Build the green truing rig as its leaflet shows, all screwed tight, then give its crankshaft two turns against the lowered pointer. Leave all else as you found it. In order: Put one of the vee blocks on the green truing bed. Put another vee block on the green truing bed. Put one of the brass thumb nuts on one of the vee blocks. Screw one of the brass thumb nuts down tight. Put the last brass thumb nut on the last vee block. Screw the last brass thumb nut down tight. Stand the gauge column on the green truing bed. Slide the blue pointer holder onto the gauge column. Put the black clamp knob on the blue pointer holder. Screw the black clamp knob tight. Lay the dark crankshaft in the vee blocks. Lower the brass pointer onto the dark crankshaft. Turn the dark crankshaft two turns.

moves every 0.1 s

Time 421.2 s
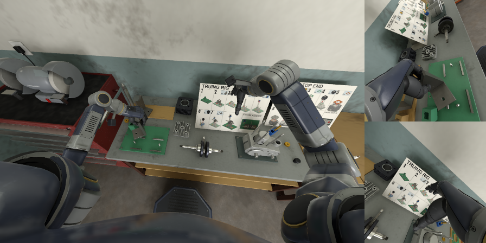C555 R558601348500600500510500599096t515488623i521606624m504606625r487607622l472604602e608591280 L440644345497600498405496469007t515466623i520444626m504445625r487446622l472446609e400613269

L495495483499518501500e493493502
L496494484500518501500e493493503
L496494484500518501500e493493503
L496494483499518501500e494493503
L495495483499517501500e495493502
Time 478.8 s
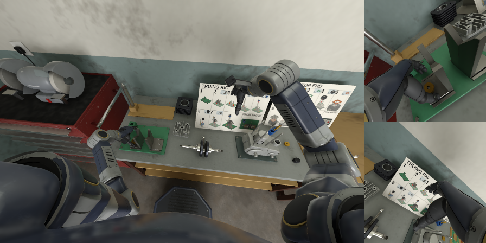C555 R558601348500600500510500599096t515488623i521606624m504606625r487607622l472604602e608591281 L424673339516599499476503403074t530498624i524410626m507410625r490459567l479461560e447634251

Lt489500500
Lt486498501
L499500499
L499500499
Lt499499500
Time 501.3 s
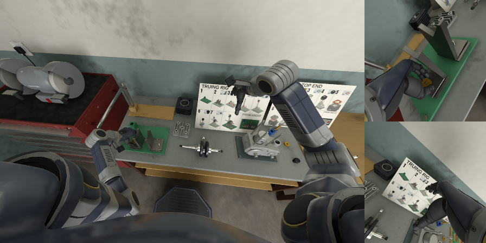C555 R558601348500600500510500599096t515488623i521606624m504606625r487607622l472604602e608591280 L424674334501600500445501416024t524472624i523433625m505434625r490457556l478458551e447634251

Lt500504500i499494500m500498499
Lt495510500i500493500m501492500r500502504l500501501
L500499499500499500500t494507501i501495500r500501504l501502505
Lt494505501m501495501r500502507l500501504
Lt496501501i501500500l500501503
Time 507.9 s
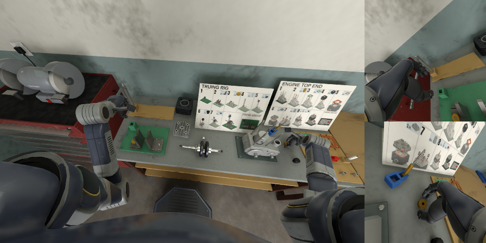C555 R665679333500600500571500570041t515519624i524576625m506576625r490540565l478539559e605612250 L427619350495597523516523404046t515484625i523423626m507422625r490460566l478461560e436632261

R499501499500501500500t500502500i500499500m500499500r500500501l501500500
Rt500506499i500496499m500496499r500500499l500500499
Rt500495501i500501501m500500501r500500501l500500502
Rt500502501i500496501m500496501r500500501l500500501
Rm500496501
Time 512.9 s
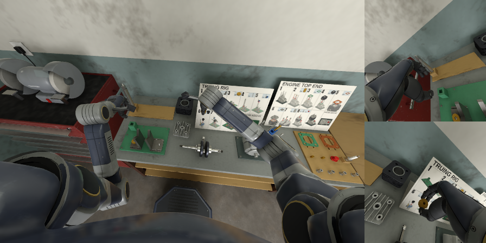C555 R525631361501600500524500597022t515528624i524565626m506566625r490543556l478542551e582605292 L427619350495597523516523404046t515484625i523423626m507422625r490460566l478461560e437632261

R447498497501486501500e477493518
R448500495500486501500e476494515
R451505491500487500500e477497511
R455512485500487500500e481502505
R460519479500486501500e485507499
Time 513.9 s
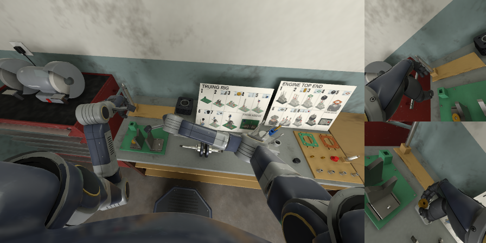C555 R477650340501600500471500596022t515528624i524565626m506566625r490543556l478542551e562608296 L427619350495597523516523404046t515484625i523423626m507422625r490460566l478461560e437632261

R466527473500488501500
R470527475500488501500e486505497
R477526480500490500500e488503498
R485523486500494500500e491504496
R492518492500497501500e495504496
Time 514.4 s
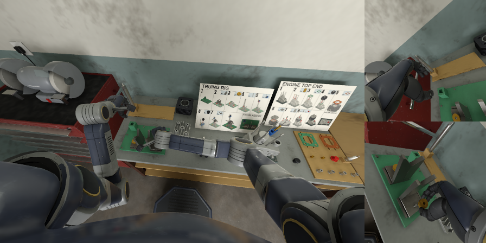C555 R464665330501600500455501589022t515528624i524565626m506566625r490543556l478542551e555612294 L427619350495597523516523404046t515484625i523423626m507422625r490460566l478461560e437632261

R498511497
R501506499
R501502499
hold
hold
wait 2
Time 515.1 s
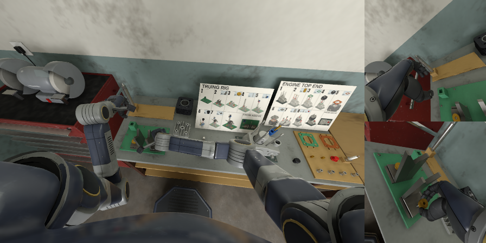C555 R464667330500600500455500589022t515528624i524565626m506566625r490543556l478542551e554613293 L427619350495597523516523404046t515484625i523423626m507422625r490460566l478461560e437632261

hold
R502499499
R503499499
hold
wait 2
R500501499
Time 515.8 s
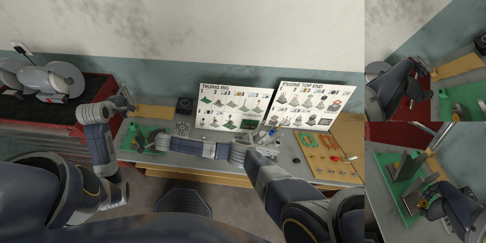C555 R464667330500600500455500589022t515528624i524565626m506566625r490543556l478542551e555613293 L427619350495597523516523404046t515484625i523423626m507422625r490460566l478461560e437632261

R499503499
R499504499
R500504499
R500504498
R500504498
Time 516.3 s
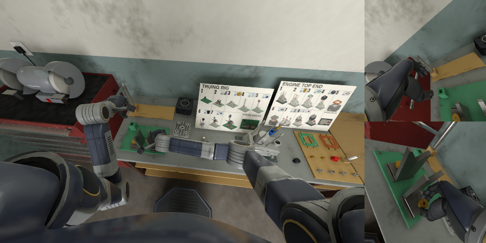C555 R464670329500600500455500589022t515528624i524565626m506566625r490543556l478542551e554613292 L427619350495597523516523404046t515484625i523423626m507422625r490460566l478461560e437632261

R501505499
R501505499
R501504499
R501503499
R501503499
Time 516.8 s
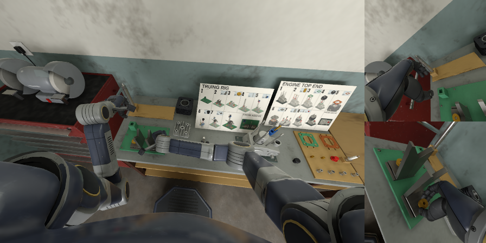C555 R464673330500600500455500589022t515528624i524565626m506566625r490543556l478542551e554614292 L427619350495597523516523404046t515484625i523423626m507422625r490460566l478461560e437632261

hold
hold
R500501499500508500500
R500501499500517500500
R501500499500526500500e478501498
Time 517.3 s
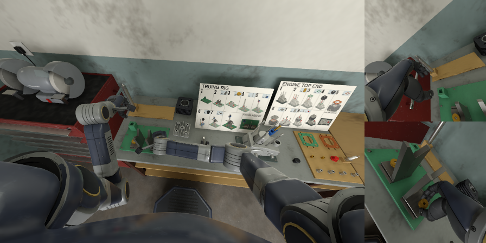C555 R463673330500600500471500596022t514528624i524565626m506566625r490543556l478542551e551615291 L427619350495597523516523404046t515484625i523423626m507422625r490460566l478461560e437632261

R501500499500533500500
R501501499500536499500
R501500498500534499500t502512497i499493498m501496498
R501500498501520501500t501504499i500498499m500498499
R501500499501504502500t500499500i500501500m500501500
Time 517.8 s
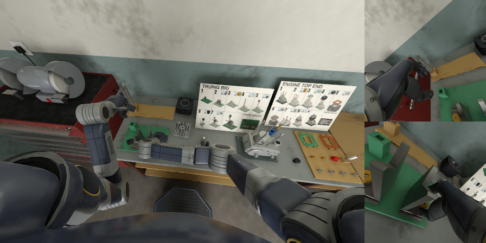C555 R464673330499600501521500598023t513528624i524566625m506567625r490543556l478542551e537614289 L428619350495597523516523404046t515484625i523423626m507422625r490460566l478461560e437632261

R502500500500497502500t500497500i500502500m499501500
R502500501501495502500t501497500i500503500m500503500
R501500502501495503500t500496500i500504500m500504500
R500499503501496503500t501488500i500512500m500512500r500498504l500499502e509500503
R501498503501496503500t501478499i500519500m500519500r500499504l501498505
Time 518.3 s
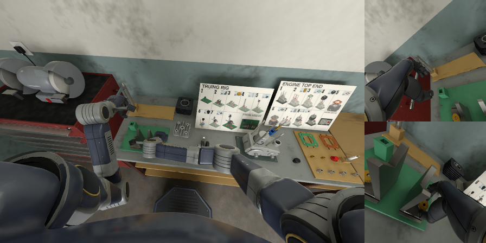C555 R464673331494600502513499599042t514518624i524575626m506575625r490542558l478541553e540615289 L427619350495597523516523404046t515484625i523423626m507422625r490460566l478461560e437632261

R501499503501496502500t501479500i500518500m500518500r500498507l500499504
R501499502500496502500t500489500
R501499502500495503500r500500503l500500502
R501499502501495503500t500501500m501501500r500500502
R501499502501496503500r500500502
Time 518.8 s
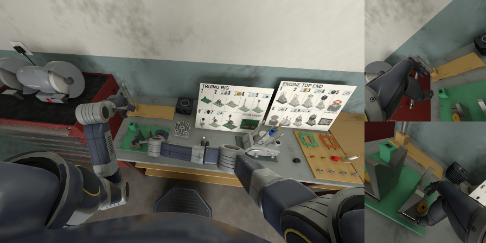C555 R464673333489599502504499600072t515503624i524590626m506590625r490541564l478540557e545616289 L427619350495597523516523404046t515484625i523423626m507422625r490460566l478461560e437632261

R501499502501496503500l500500502
R501500502501496502500r500500502
R501499502501496502500
R501499502501496503500l501500501
R501499501
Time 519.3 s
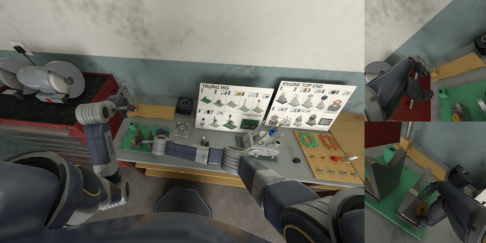C555 R463673334485599502497497600072t515503624i524590626m507590625r490541566l478540559e549617288 L427619350495597523516523404046t515484625i523423626m507422625r490460566l478461560e437632261

Rl501499501
hold
hold
R501500505
R500500510
R495499509
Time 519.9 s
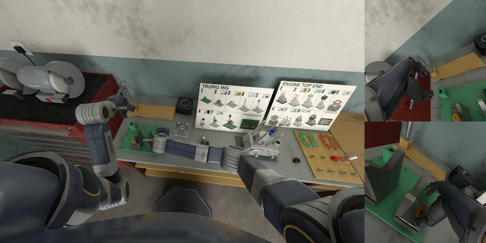C555 R463673337485599502497498600076t514499624i524590626m507590625r490541566l479539560e549616289 L427619350495597523516523404046t515484625i523423626m507422625r490460566l478461560e437632261

R491499507500500500500
R490499510t501506501
R493499515t501508501
R500499518t500509501
R508499517t498510501
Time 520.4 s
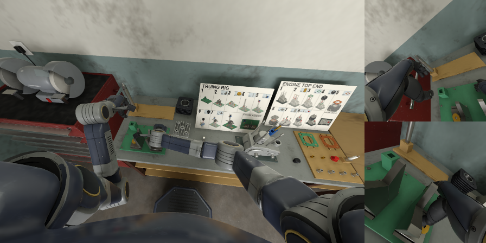C555 R460673344485599502497498600071t518504625i524590626m507590625r490541566l479539560e544613292 L428619350495597523516523404046t515484625i523423626m507422625r490460566l478461560e437632261

R517499511t496506500e512499503
R521499502e518502499
R517499492t499498500
R511500484t500496500
R503500482t500495500
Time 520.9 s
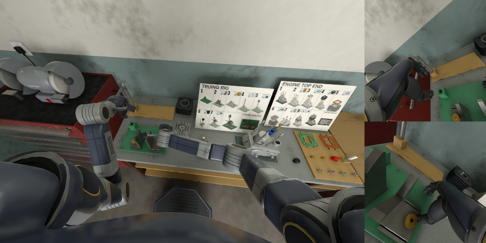C555 R467673342485599502497497600065t513510625i524590626m507590625r490541566l479539560e551615290 L427619350495597523516523404046t515484625i523423626m507422625r490460566l478461560e437632261

R495500483t501492499
R490500486t503490499
R486500489t506490499
R483500495t510492500
R484499502t512498501
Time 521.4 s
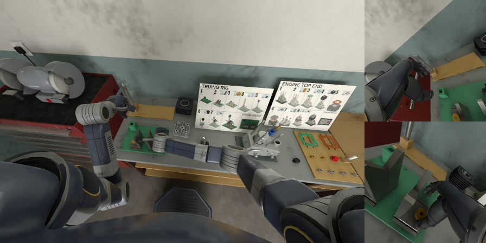C555 R462674338485599502496498600078t512497623i524590626m507590625r490541566l479539560e548616289 L427619350495597523516523404046t515484625i523423626m507422625r490460566l478461560e437632261

R487498509t510502501
R493499514t506504501
R500499516t502505501
R507499515t499505500
R514498510t496504500
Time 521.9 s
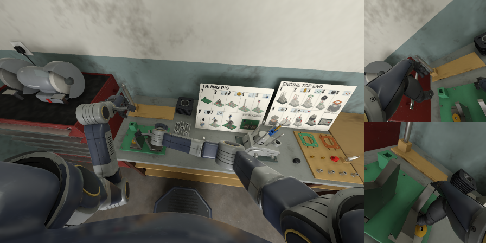C555 R461673345485599502497498600072t522503624i524590626m507590625r490541566l479539560e544613292 L428619350495597523516523404046t515484625i523423626m507422625r490460566l478461560e437632261

R520499502t494503500e517503500
R518500492t493501500
R514501484t492497500
R504501480t493494499
R496501480t496491499
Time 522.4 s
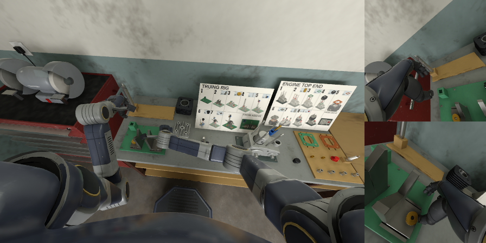C555 R467673341485599502497497600066t511509624i524590626m507590625r490541566l479539560e551616289 L427619350495597523516523404046t515484625i523423626m507422625r490460566l478461560e436632261

R489500485t499491499
R486500490t503492500
R485499496t508494500
R485499501t510499501
R487499508t512502501
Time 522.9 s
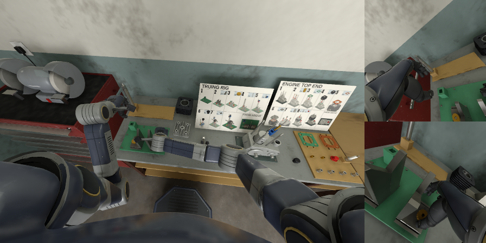C555 R461674338485599501496498600079t512496623i524590626m507590625r490541566l479539560e546615290 L427619350495597523516523404046t515484625i523423626m507422625r490460566l478461560e437632261

R491498514t510505501
R499498518t505508501
R507499517t500507501
R515499510t497506501e511499503
R520499502t496504500
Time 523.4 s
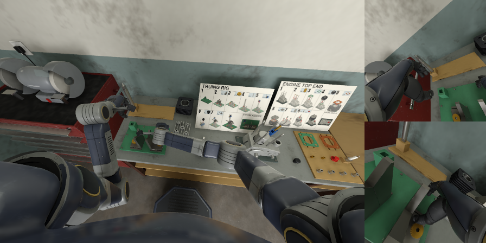C555 R463673346485599502497498600069t521506625i524590626m507590625r490541566l479539560e546613292 L428619350495597523516523404046t515484625i523423626m507422625r490460566l478461560e437632261

R518500492t494501500
R512500484t494498499
R503500481t495495499
R495500481t497491499
R489500485t500490500
